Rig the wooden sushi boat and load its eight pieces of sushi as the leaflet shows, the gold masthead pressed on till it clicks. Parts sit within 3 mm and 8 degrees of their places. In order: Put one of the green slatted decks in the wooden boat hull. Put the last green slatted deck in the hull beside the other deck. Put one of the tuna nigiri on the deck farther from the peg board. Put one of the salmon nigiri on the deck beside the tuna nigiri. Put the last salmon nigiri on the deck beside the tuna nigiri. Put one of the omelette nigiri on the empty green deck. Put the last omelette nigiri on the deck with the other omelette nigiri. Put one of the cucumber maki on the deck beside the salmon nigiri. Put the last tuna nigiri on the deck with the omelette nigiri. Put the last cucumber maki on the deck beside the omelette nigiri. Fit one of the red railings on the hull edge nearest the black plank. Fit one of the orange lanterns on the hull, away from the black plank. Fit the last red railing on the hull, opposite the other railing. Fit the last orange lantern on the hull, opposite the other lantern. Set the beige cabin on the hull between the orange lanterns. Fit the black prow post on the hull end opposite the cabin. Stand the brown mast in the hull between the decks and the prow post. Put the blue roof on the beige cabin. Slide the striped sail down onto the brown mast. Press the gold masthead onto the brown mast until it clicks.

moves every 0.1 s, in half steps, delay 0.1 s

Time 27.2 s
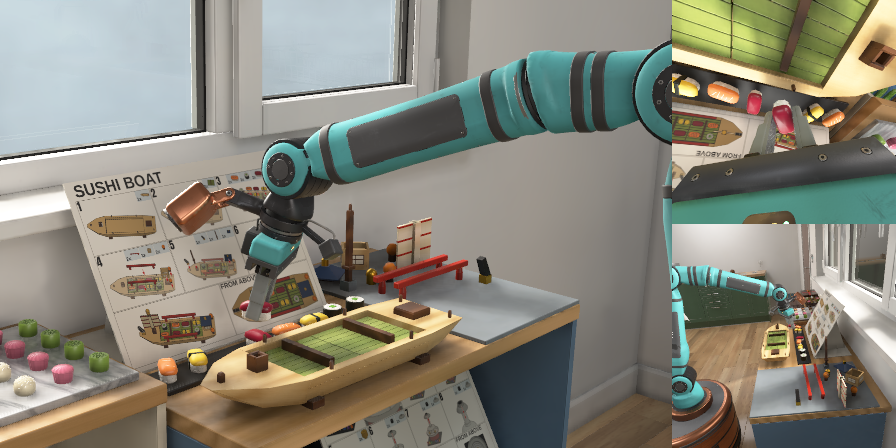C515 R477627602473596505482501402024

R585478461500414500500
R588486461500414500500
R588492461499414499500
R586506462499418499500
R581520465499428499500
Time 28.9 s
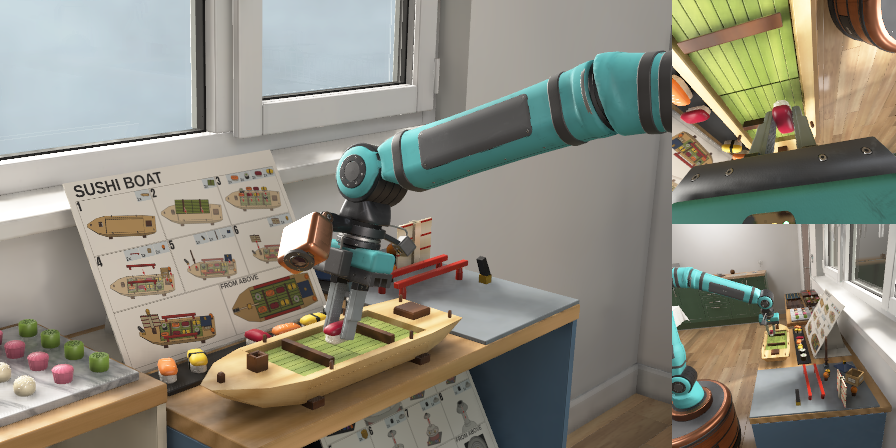C515 R506631589481596480572500430024

R501530501
R501528499
R501522499
R501512499
hold
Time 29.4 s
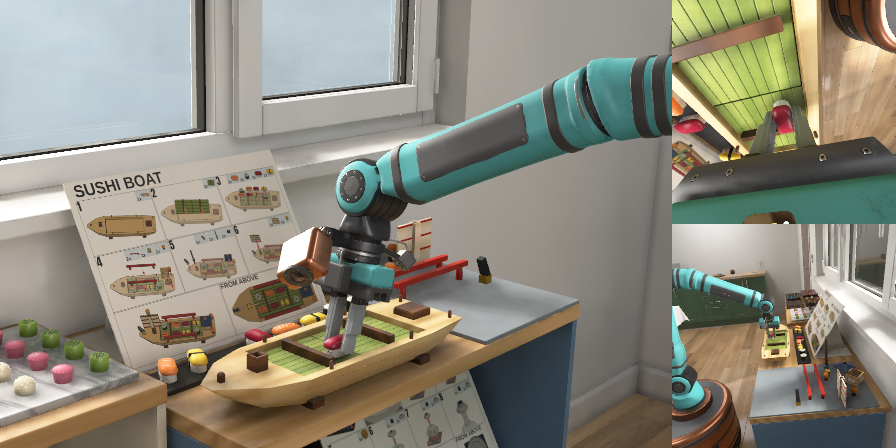C515 R506637589481596480571500430024

hold
hold
R501500499500500500515
hold
hold
hold
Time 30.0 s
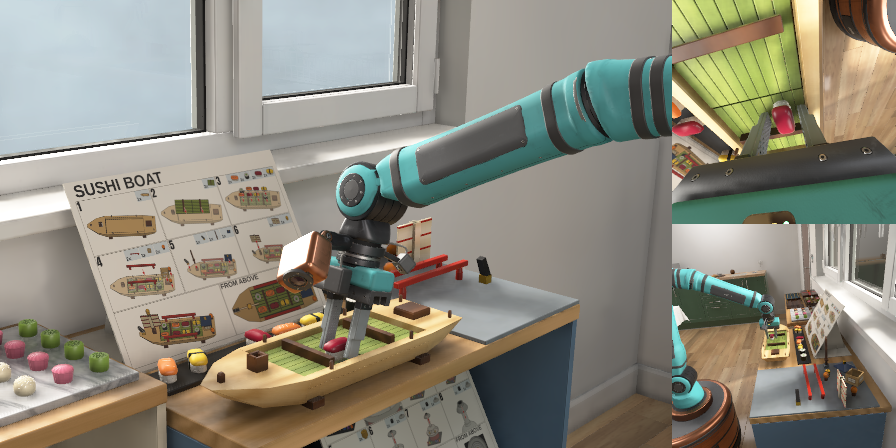C515 R506638589481596480571500430039

R503490500
R506478503
R507462507
R506448511
R496446524504502499500
R483458542506506494500
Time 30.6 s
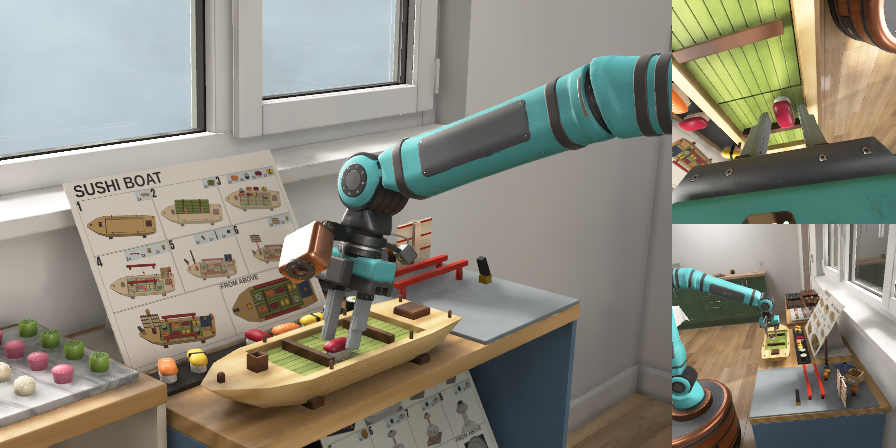C515 R507633590481596480571500430039

R464476566510510490500
R450496589513514485500
R440510604517516480500
R437520613518518479500
R439528611518518479500
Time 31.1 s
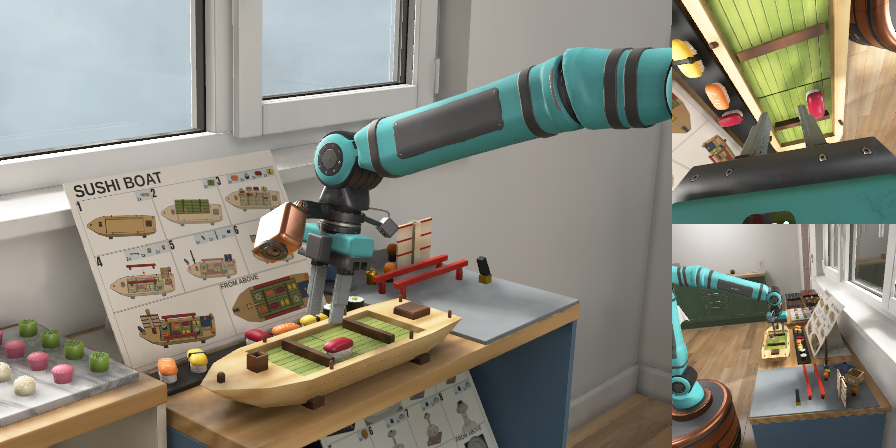C515 R499629604487598488566499425039

R440532607517516480500
R450534589514514483500
R464534563
R480526537506504494500
R491516517
